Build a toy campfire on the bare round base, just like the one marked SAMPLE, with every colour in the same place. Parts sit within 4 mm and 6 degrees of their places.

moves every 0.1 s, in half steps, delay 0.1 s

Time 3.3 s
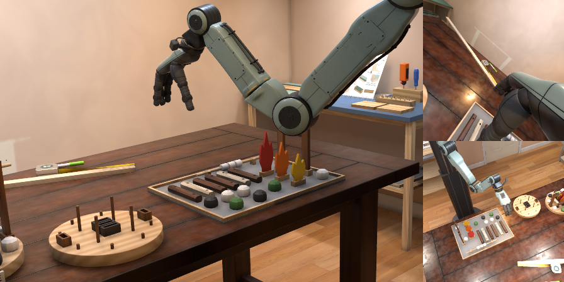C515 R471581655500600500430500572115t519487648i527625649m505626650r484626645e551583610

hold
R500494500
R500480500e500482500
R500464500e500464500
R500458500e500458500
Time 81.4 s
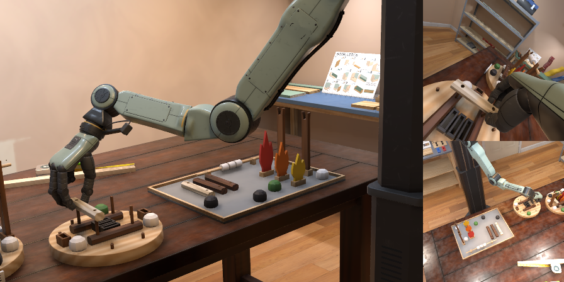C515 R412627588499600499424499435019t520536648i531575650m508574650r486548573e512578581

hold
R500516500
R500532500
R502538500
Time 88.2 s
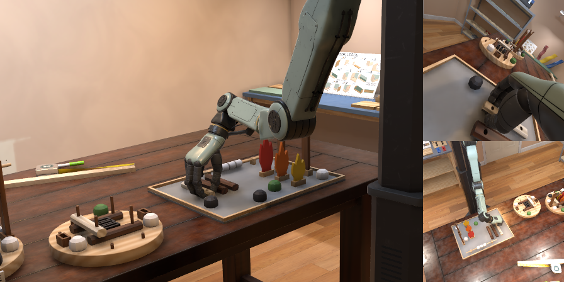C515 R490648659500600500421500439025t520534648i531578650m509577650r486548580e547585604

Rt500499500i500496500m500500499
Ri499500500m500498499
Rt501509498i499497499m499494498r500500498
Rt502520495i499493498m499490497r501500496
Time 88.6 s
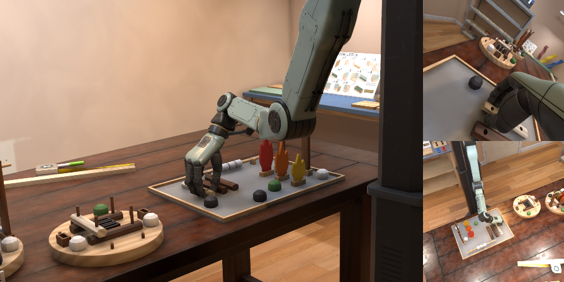C515 R490648659500600500421500439024t519533649i531575650m509576650r486548580e547585604

Rt502526492i499488496m499488495
R500498500t502524492r500500496
R500488500t502524492i498487496m499487495r500500497
R498476496i498488496r500500497
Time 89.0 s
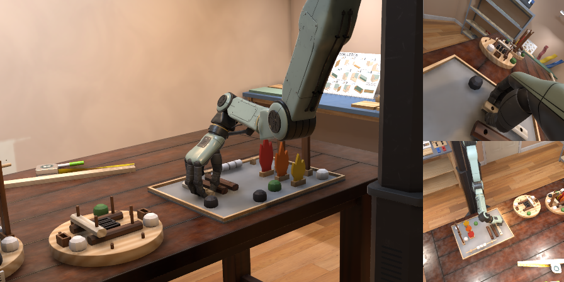C515 R490648659500600500421500439019t520536648i531575650m508575650r487548576e548585604

R486464475r500501497
R471458452500498500500
R461462432r500501497
R455470421
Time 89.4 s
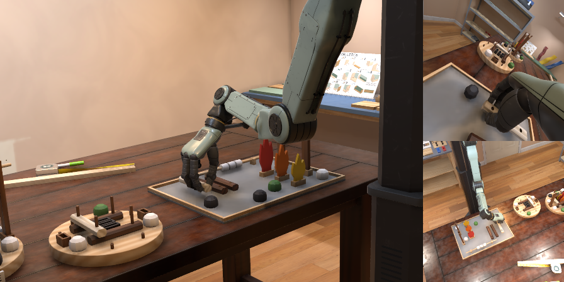C515 R488642656500600500421500439019t520536648i530575650m508574650r487549572e547587600

R452476417r500501497
R452476417
R452476419
R452476419r500502499
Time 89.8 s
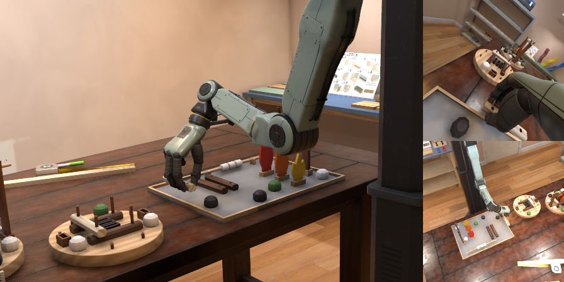C515 R476635636501600501421501438019t520536648i530575650m508574650r487550568e546591590

R452478417498498500500
R452478417
R452476419
R452476419
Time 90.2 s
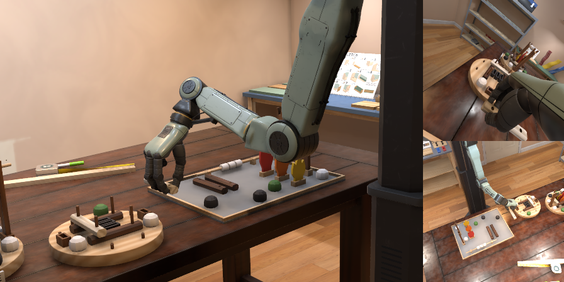C515 R465630618501600501422501438019t520536648i530575650m508574650r487552567e545593582

R454476417
R454476417498498502500
R452480419
R455484423
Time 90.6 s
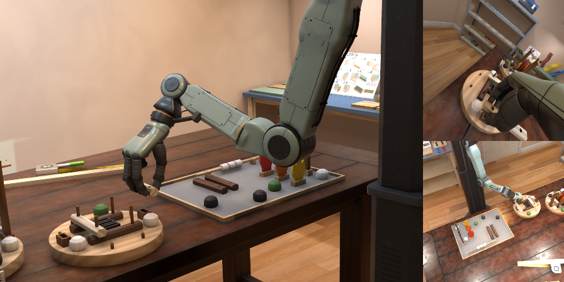C515 R455624599501600501422501437019t520536648i530575650m508574650r487552567e542593577

R466496440
R477510461t501524492
R489510483
hold
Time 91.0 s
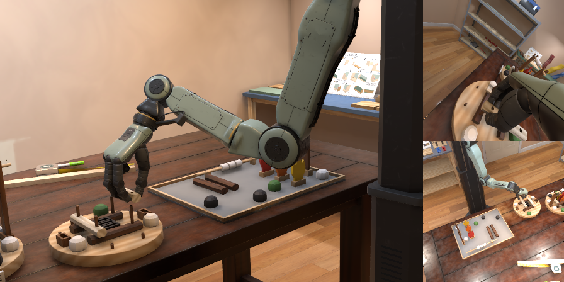C515 R446623586501600500422501437019t520536648i530575650m508574650r487552567e540593573

R500500500
hold
Rr499498503
hold
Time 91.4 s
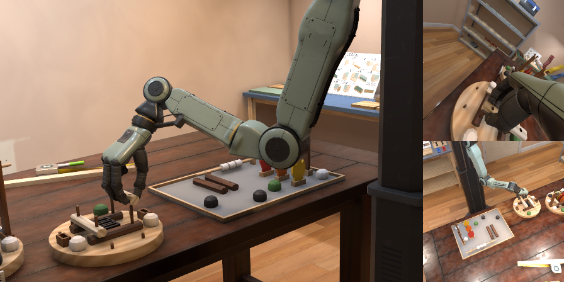C515 R446624585501600500422500437019t519536648i530575650m508574650r487552567e540593573

Rr500498503
Rr500498503
hold
Rr500498502
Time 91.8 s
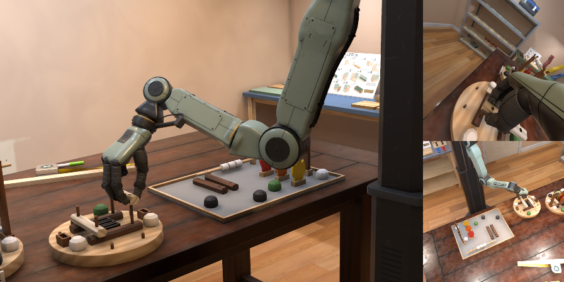C515 R446624585500600500422500437019t519536648i530575650m508574650r486549572e540593573

Rr500498502
hold
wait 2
R502506500502496504500
R502512500502494506500
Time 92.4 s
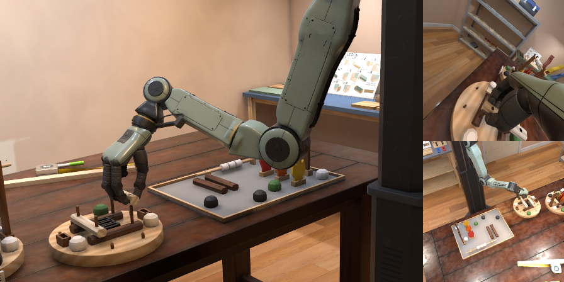C515 R446624585500600500423500437019t519536648i530575650m508574650r486546574e540593573

R502514500
R502514500500498502500
R500508500
hold
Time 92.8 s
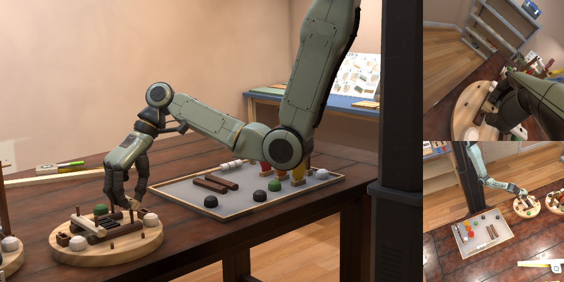C515 R446627585498600501424499434019t519536648i530575650m508574650r486546574e541594573

hold
R500514500
R500530500
R502538500
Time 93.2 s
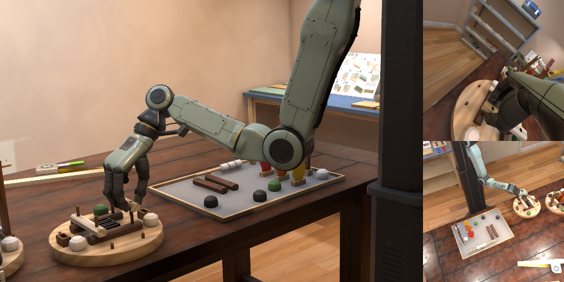C515 R446629585497600501425499434019t519536648i530575650m508574650r486546574e542594572

R500538500
R500530500
R500518500
R502508500
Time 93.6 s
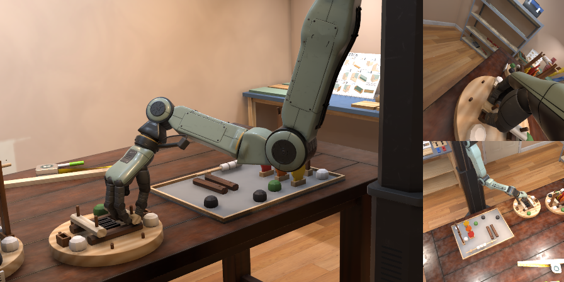C515 R446637585498600501424499434019t519536648i530575650m508574650r486546574e543594572

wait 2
R500500500t501518494i499491497m500490496r501498501
Rt500506499i500497499m500497499r500499500
Rt500499500i500501500m500501500r500501500
hold
Ri500501500m500501500r500501500
Rt500500499i500501500
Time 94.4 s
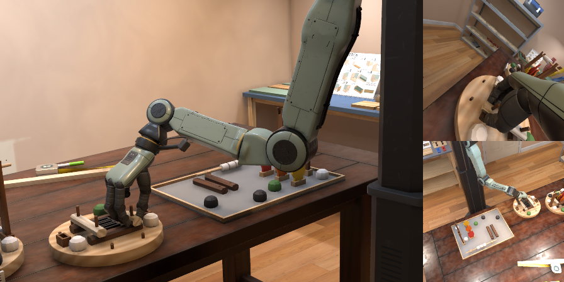C515 R446637585497600501424499434024t519534649i531577650m508576650r486547574e544594572

Rt500498500i500503500m500503500
Rt500496500i500504500m500504500
Ri500503500
Rt500499500m500503500r500500502
R500496500i500501500r500501504
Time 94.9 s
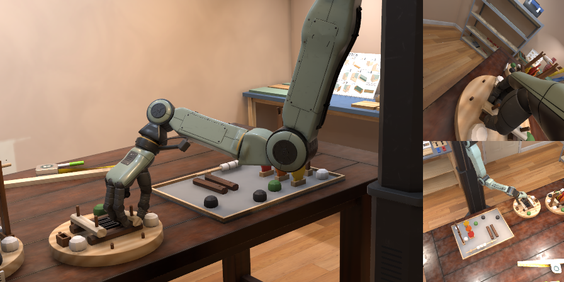C515 R446637585497600501424499434031t519530648i531580650m508580650r486547574e544594572

R500478500
R500462500r500501503
R500474500
R500492500
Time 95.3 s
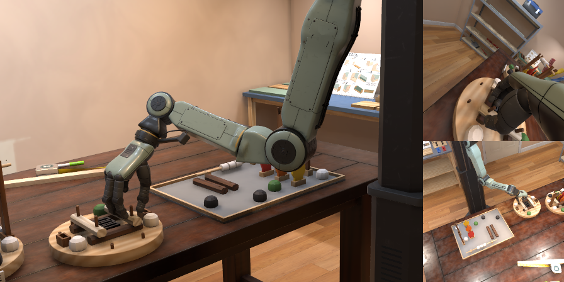C515 R446632585497600501424498435031t519531648i531581650m508582650r486548579e543594572

hold
hold
R502478504500510500500t500496500i500504500m500504499
R509458509500520500500t500495500i500505500
R522454523500526500500m500504500
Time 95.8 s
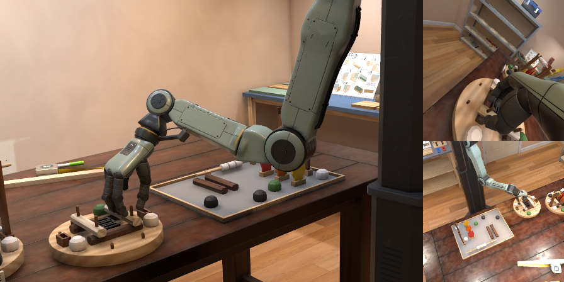C515 R446630585497600501422499437033t519530648i531582650m508583650r486548579e543594572

R533460538500532498500
R537474546500536498500
R539492545498536500500
R548504553500534500500
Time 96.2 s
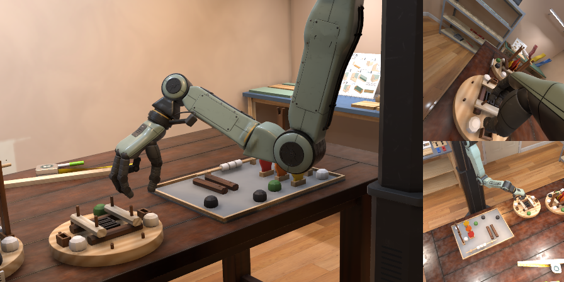C515 R453621593498600501410499457041t519526648i531586650m508586650r486548579e549596571

R554510560500534498500
R559514566500536498500
R559516568500536500500
R559516568500534500500
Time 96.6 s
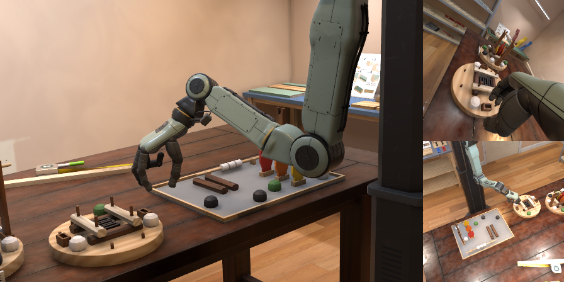C515 R465623606498600500401498483041t519526648i531586650m508586650r486548579e558597567

R559516570502534498500
R561516568502536498500
R559516568502536498500
R554516562500536498500
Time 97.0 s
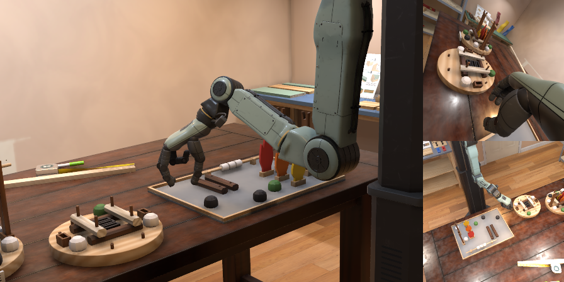C515 R478627621498600500401498511041t519526648i531586650m508586650r486548579e565598563

R548516557500534498500
R543524549502532496500
R537532544502532498500
R526540530502526498500
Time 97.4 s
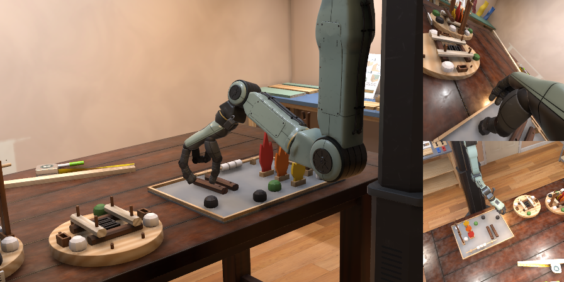C515 R490631633499600500407499537041t519526648i531586650m508586650r486548579e568598560

R515542517502518498500
R507526508502510498500
R500508502
R498502500
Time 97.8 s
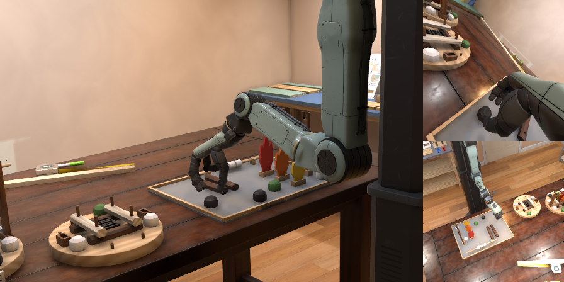C515 R494638638500600500414500550041t519526648i531586650m508586650r486548579e570598558

hold
hold
R500520500
R500542498500502502500
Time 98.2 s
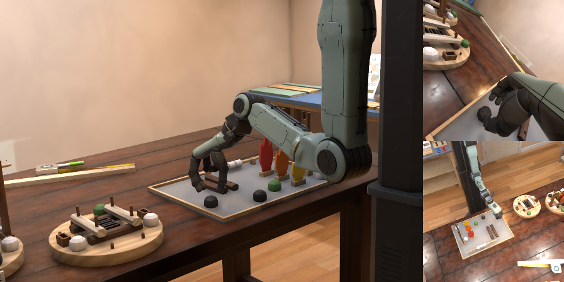C515 R494638638501600500414500550041t519526648i531586650m508586650r486548579e570598558

R500544498
R500532500500500500500
R500516500
R500504500
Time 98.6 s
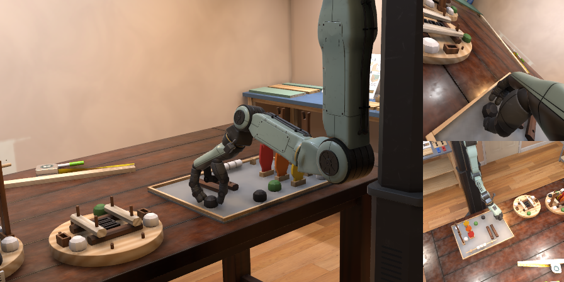C515 R494647638500600500414500551041t519526648i531586650m508586650r486548579e571598556

hold
hold
Rt500504500i500497500m500496500
Rt500505500i500496500m500495500
Ri500496500m500495500
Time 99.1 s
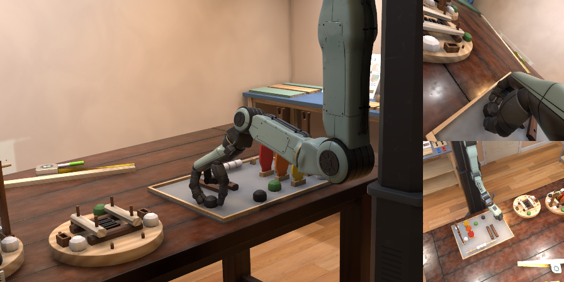C515 R494647638500600500414500551040t519527648i531585650m508586650r486548579e571598556

Rt500499500i500496500m500499500
Ri500499500
Rt501506499i500498500m500496499r500501499
Rt501514498i499496499m500494498r500500497
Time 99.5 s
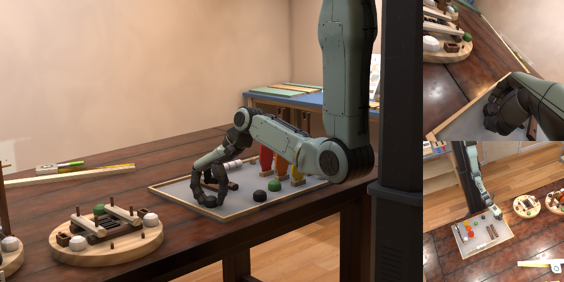C515 R494647638500600500414500551036t519528649i531581650m508583650r486548579e571598556

Rt501511498i499497499m500495498r500500496
R500494500t501511498i499496499m500494498
R500484500i500495499r500500497
R488466495500498500500r500500497
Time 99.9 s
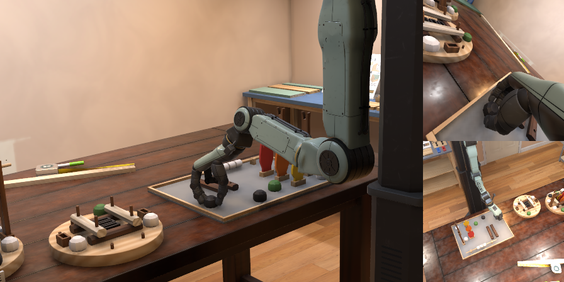C515 R494647638500600500414500551032t520530648i530582650m508582650r486548575e571598556

R467444486500494500500r500501497
R444442476500486500500r500501497
R421454465500478500500t500512497r500501497
R409466460498478500500t500514497i499495499m500493498r500501497
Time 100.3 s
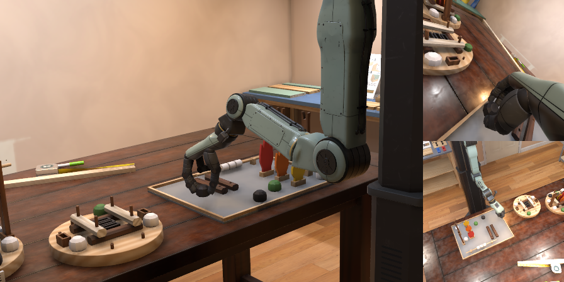C515 R487637635500600501411500546032t520530649i531581650m508582650r486549572e568598560

R405472458498480500500t500515496i499494498m500492497r500501497
R405476458500482500500t500516496i499493498m500491497r500501498
R405478458500482502500r500502499
R403478458498482502500
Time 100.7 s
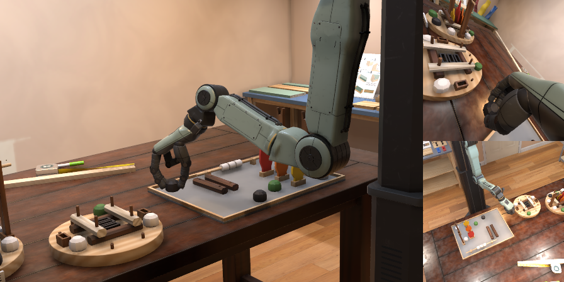C515 R466630626501600501405501531031t520531648i531581649m508582650r486550568e559597568

R403478458498484502500
R403476458498484502500
R405478458498482502500
R405478458500482502500
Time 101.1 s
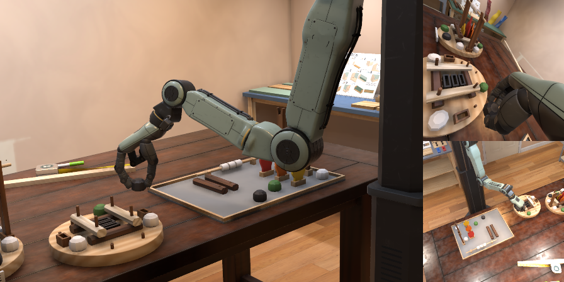C515 R444625617501600500402501519031t520531648i531581649m508582650r486552568e545594574

R405480458500482502500
R405486458500480502500
R403498458498476502500
R409520460498474502500
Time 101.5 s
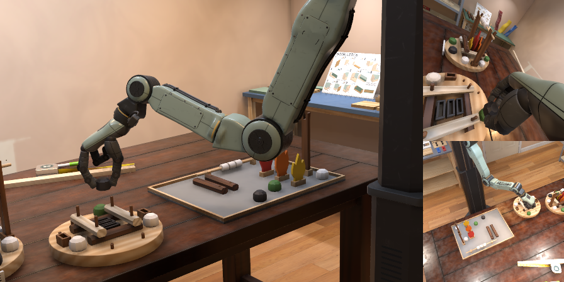C515 R423621608501600501400501504031t520531648i531581649m508582650r486552568e528588578

R424550467500478502500
R448564477500484502500
R475562490500488504500
R492544499500492504500
